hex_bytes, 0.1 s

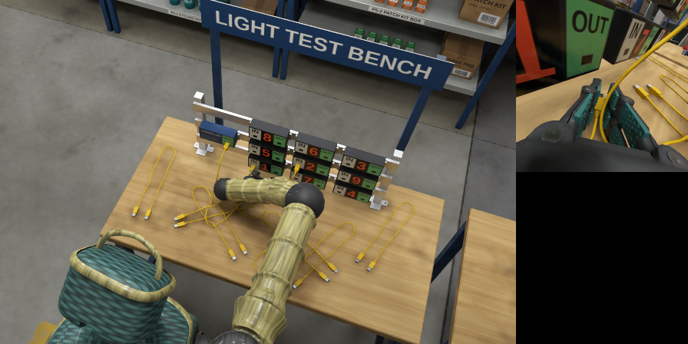R 136 1739 1048, 89 36 29, 31 1 -95, 15. Base. Camera 2591, 3 84 54, 100 -3 0

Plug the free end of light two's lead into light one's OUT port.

83D888780800800800FFB800800800
